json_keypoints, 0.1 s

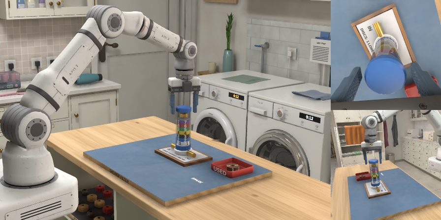R 700 0 202, 0 0 -100, 89 -46 0, 76. Camera -637 -1317 683, 66 70 -25, 73 -69 1
{"arm": {"points": [700.9, -0.1, 321.8, 658.0, 22.1, 202.0, 742.7, -22.3, 201.7]}}

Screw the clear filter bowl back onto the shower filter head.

{"arm": {"points": [700.4, -0.5, 327.5, 657.6, 21.8, 207.6, 742.3, -22.7, 207.3]}}
